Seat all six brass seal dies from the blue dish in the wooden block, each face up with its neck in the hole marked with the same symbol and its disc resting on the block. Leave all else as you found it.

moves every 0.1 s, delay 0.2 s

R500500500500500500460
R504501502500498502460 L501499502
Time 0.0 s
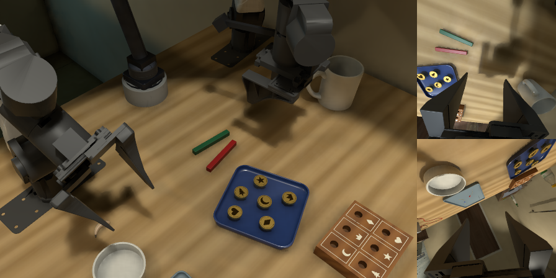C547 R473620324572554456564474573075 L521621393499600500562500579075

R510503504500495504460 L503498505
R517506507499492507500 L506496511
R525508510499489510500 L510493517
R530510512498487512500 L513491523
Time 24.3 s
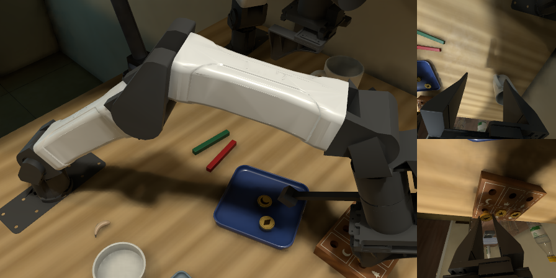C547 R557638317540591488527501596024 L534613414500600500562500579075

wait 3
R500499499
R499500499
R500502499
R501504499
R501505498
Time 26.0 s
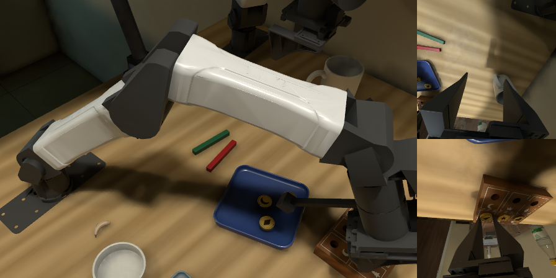C547 R557642316540591488527501596024 L534613414500600500562500579075

hold
hold
hold
hold
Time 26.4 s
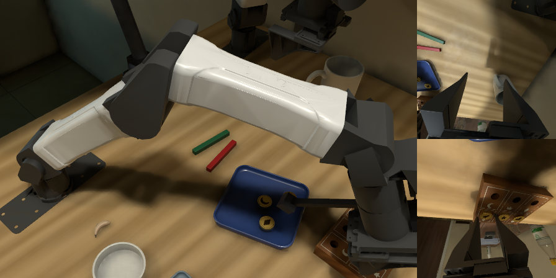C547 R558642316541591488527501596033 L534613414500600500562500579075

R497493501
R493485504500499500500
R480483511500498500500
R467487518500498500500
R456494525500497501500
R451499527500496501500
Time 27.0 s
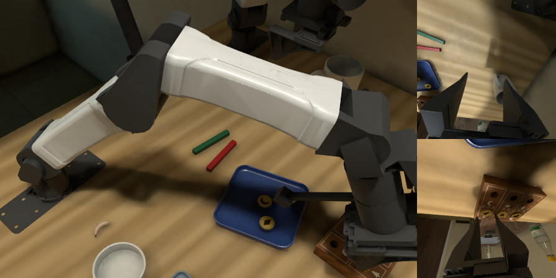C547 R555638318541590488526501597033 L534613414500600500562500579075

R448504529501496501500
R449507529500496500500
R457509525500497500500
R466510519500498500500
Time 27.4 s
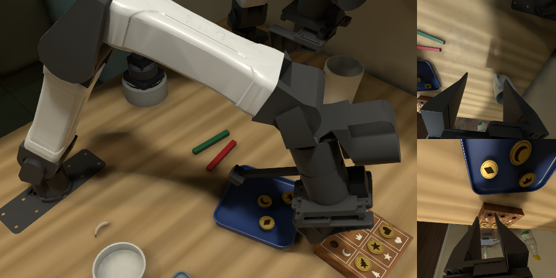C547 R540636326541591490522501597033 L534613414500600500562500579075

R481511511
R492511505
R498508502
R500504500500500500500
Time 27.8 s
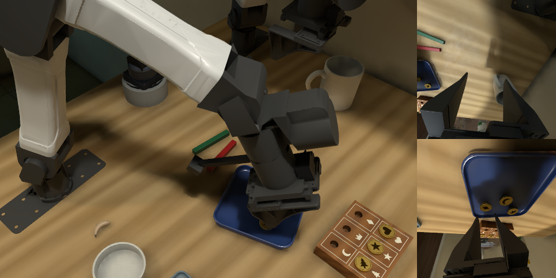C547 R524640335541591491519501598033 L534613414500600500562500579075

R500501500
hold
R500501500
R499504500
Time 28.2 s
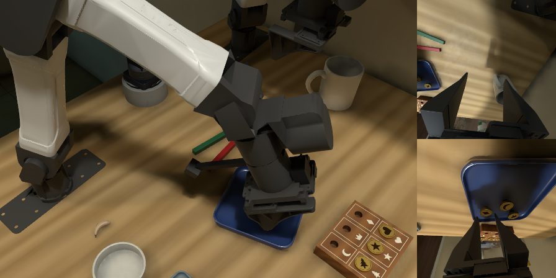C547 R524642335541591492519501598033 L534613414500600500562500579075

R499506501
R499508501
R500508500
hold
hold
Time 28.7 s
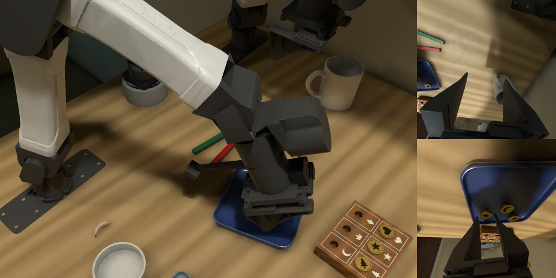C547 R523644336541591492519501598033 L534613414500600500562500579075

R500501500
R500501500500500500488
hold
hold
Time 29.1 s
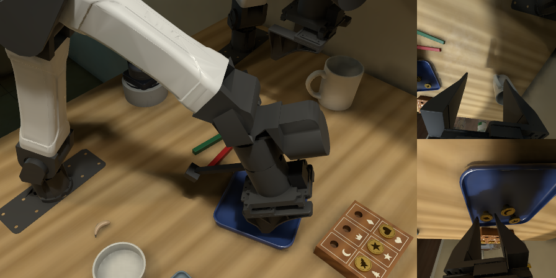C547 R523645336541591492519501598033 L534613414500600500562500579075

hold
hold
R500501500500500500496
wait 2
R505491500
R511482500500499500500
R526476501500498500500
R539476502500497500500
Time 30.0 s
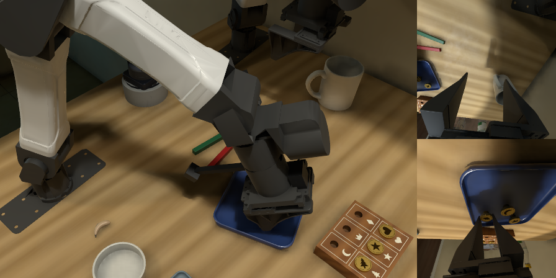C547 R524644336540591492519501598024 L534613414500600500562500579075

R548480503500497500500
R552486503500497500500
R554492503500496500500
R553496503500496500500
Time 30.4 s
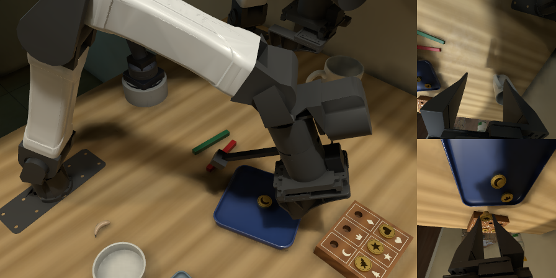C547 R537636336541591493516501599024 L534613414500600500562500579075

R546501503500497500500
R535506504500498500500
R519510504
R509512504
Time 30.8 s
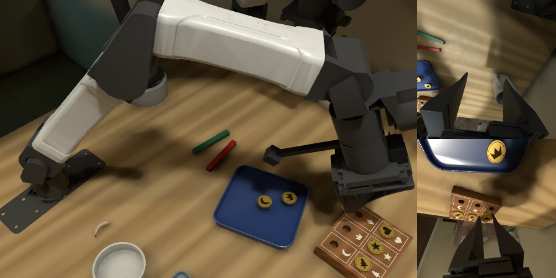C547 R556633337542591494511501599024 L534613414500600500562500579075

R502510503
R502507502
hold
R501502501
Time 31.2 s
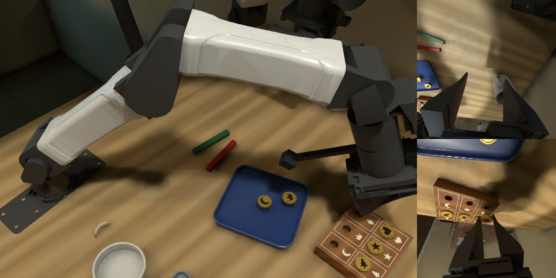C547 R561637339542591495510501599024 L534613414500600500562500579075

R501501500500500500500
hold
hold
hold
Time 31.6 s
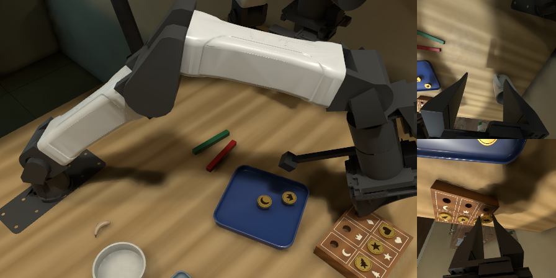C547 R561638339542591495510501599024 L534613414500600500562500579075

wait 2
R499503501
R498505501
R498505500
R499502500
R499501501
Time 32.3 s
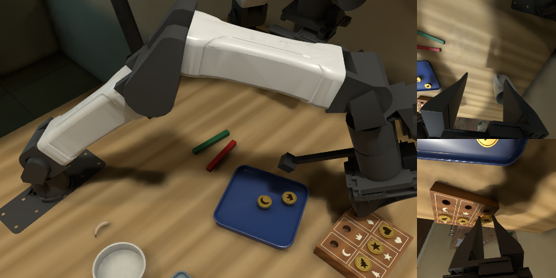C547 R561639339541591495510501600024 L534613414500600500562500579075

R500500500
hold
hold
hold
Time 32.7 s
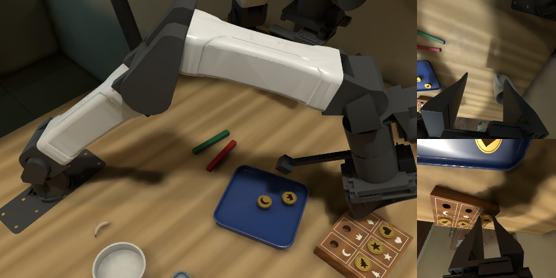C547 R560640339541591495510501600024 L534613414500600500562500579075

hold
hold
R502497500
R503496500
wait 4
